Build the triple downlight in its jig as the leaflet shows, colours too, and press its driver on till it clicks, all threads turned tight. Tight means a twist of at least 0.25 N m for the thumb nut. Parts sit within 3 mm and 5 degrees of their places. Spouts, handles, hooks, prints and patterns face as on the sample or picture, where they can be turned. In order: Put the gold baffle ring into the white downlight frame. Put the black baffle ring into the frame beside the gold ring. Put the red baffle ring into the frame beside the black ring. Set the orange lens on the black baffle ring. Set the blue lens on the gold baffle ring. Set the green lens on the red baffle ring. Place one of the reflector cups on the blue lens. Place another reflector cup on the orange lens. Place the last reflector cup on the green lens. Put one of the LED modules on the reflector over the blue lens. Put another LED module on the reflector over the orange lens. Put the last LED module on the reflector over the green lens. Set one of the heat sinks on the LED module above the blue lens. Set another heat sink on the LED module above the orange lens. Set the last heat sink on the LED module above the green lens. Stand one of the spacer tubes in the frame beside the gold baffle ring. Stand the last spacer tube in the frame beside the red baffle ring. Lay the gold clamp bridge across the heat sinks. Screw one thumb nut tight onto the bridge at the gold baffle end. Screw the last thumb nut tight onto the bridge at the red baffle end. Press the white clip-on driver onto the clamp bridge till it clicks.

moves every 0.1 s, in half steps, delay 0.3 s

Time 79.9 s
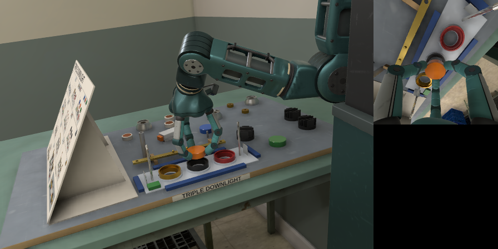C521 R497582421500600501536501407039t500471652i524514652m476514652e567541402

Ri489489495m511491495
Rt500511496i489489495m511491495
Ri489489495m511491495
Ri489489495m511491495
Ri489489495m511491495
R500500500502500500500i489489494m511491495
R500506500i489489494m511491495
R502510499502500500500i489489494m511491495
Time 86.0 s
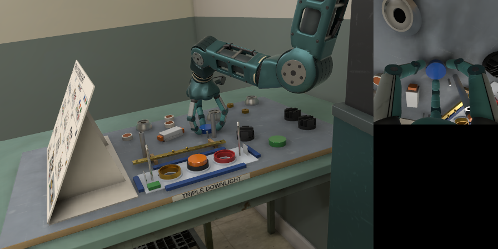C521 R505590478500600500528500404049t500468652i528516652m471516652e557539415

Rt500499500i499500500m501500500
Rt500503499i495497498m505497498
Rt500507497i490494496m510494496
Rt500511496i486492494m514492494
R500498500i487493495m513493495
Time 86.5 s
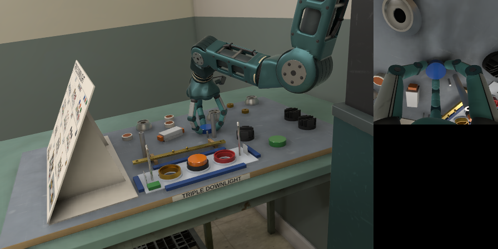C521 R505590478500600500528500404043t500470652i526515652m474515652e557539415

R500482500
R500460500
R500436500
R500420498
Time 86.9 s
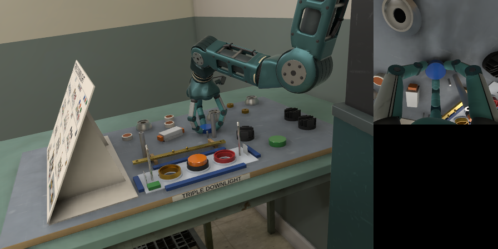C521 R505590478500600500528500404040t500472651i524514652m475514652e557539415

R504406493
R509400481
R522424450
R536454416
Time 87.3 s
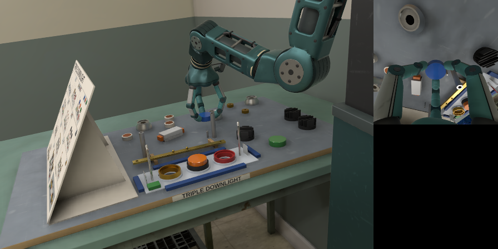C521 R505576477500600500528500404040t500472651i524514652m475514652e555538417

R542476395
R537484388
R523490384
R509494385
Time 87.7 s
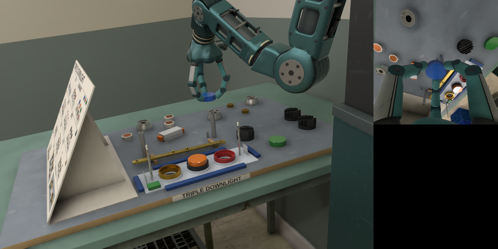C521 R510561465500600501528501404040t500472651i524514652m475514652e560540411

R481496391498502500500
R457498397
R431498410
R414500422
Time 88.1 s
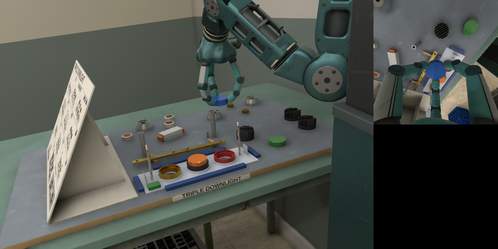C521 R514559442500600501528501404040t500472651i524514652m475514652e568541403

R400506435
R400516445
R411544458
R429570469
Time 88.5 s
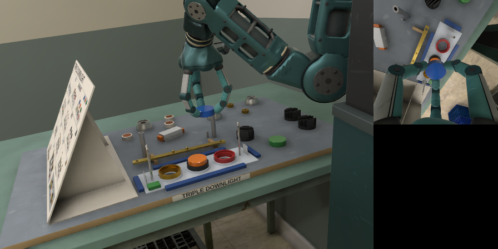C521 R499559424500600501527501404040t500472651i524514652m475514652e555540403

R457582482
R478576491
R492560498
R498542500
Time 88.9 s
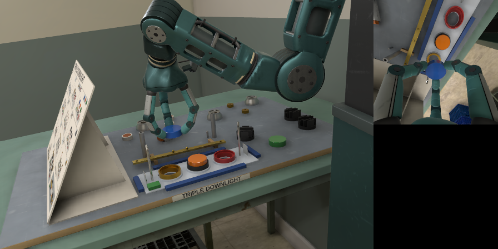C521 R482569416501600500527500404040t500472651i524514652m475514652e547538401

R500526500
R500514500
hold
hold
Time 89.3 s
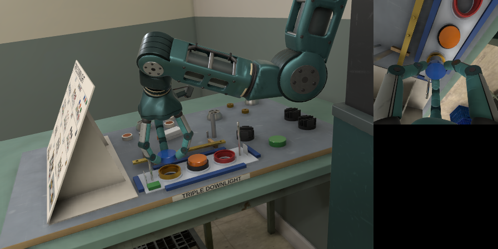C521 R480580415500600500527500404040t500472651i524514652m475514652e549538401

hold
R502504500
R502510500
R502514500
R500514500
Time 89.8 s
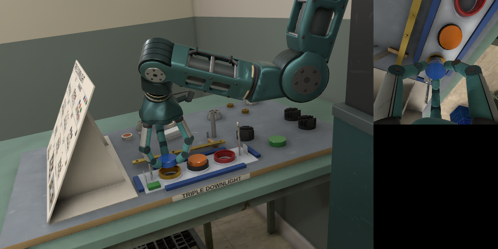C521 R480582415500600500527500404040t500472651i524514652m475514652e550538401

R500514500
R500512500
R500508500
R500506500
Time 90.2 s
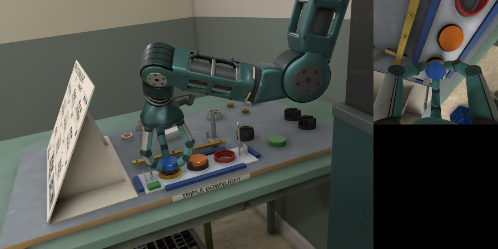C521 R480584415500600500527500404040t500472651i524514652m475514652e550538401

hold
hold
hold
R500502500t500505499i494496498m506496498
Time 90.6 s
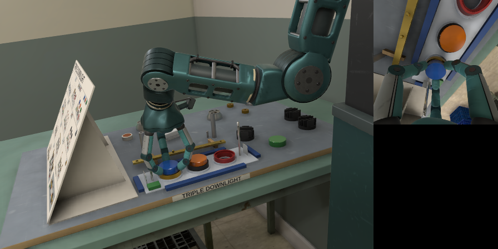C521 R480586415500600500527500404040t500472651i524514652m475514652e551539401

Rt500501500i499500500m501500500
Rt500499500i501500500m499500500
Rt500498500i501501500m499501500
Rt500498500i502501500m498501500
R500498500t500497500i502501500m498501500
R500494500t500491500i508505500m493504500
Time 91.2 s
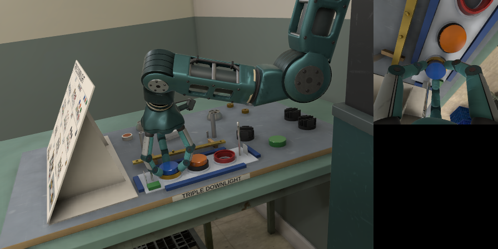C521 R480587415500600500527500404044t500470652i526515652m474515652e551539401

R500490500t500489500i510506500m491505500
R500492500m492505500
Rt500495500
R500498500
hold
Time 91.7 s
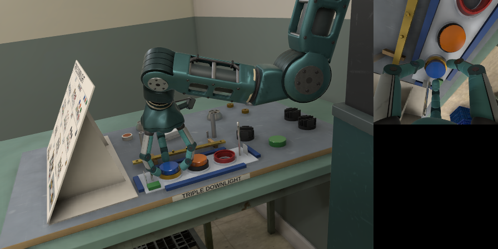C521 R480585415500600500527500404061t500460652i534519652m467519652e550538401

hold
R500490500e500490500
R500474500e500472500
R500458500e500458500
R500456500e500454500
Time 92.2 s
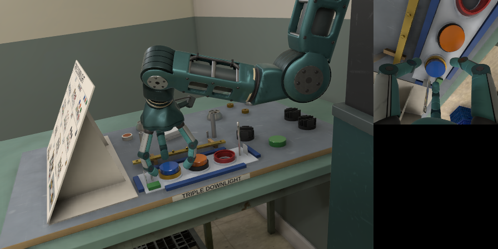C521 R480585415500600500527500404068t500457652i537521652m464521652e550538401

R502464500e500462500
R502480500e500478500
hold
R500500500
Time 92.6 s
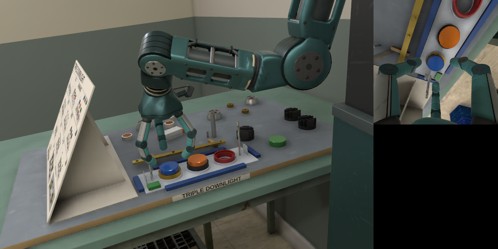C521 R480576415500600500527500404068t500457652i537521652m464521652e550529401

hold
hold
R500480500
R502462500
